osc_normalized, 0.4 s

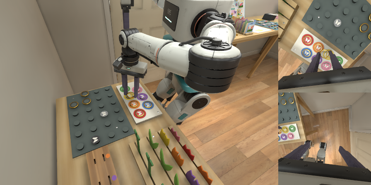R 348 -134 1030, 0 0 -100, 0 -100 0, 128. L 360 228 856, 1 0 -100, 88 -47 1, 40. Base. Camera 398 703 1285, -12 -74 -67, -99 14 2

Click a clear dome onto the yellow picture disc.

[0.000, 0.000, 0.000, 0.000, 0.000, 0.000, -1.00, -0.315, -0.068, -0.042, 0.000, 0.000, 0.000, 0.55, 0.000, 0.000, 0.000]
